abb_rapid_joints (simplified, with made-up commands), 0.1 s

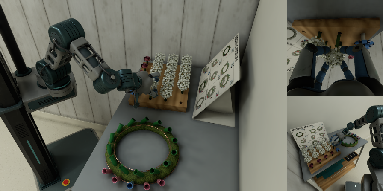R joints 86 -17 32 105 -64 30 -114, 444 -378 123, 68 39 -62, -12 90 43, 46, tips 0 -34 157, 34 0 157, 0 31 156, -36 0 157. Torso joints 583. Base. Camera -19 -1117 796, 38 66 -65, 86 -51 -2
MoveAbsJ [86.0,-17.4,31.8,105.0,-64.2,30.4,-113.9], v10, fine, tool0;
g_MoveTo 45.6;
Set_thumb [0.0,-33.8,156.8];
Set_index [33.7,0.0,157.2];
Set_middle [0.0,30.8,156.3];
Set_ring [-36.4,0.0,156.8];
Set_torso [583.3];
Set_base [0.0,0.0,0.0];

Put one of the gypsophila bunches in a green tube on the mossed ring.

MoveAbsJ [85.6,-17.0,25.9,106.0,-60.9,30.6,-109.4], v300, fine, tool0;
g_MoveTo 30.6;
Set_thumb [0.0,-18.8,151.2];
Set_index [9.9,0.0,147.5];
Set_middle [0.0,11.1,147.1];
Set_ring [-13.6,0.0,148.3];
